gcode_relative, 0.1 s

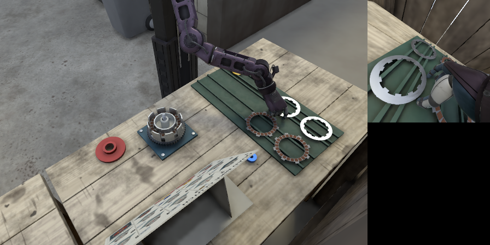R 584 -200 21, 3 14 -99, 96 -30 -1, 33, tips 12 7 105, 18 71 105, 5 34 54, -8 32 50, -18 32 46. Base. Camera 747 -906 792, -43 46 -78, 77 63 -5

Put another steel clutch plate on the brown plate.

G91 G1 X0.5 Y2.0 Z0.1 A0.0 B0.0 C0.0 S32.4
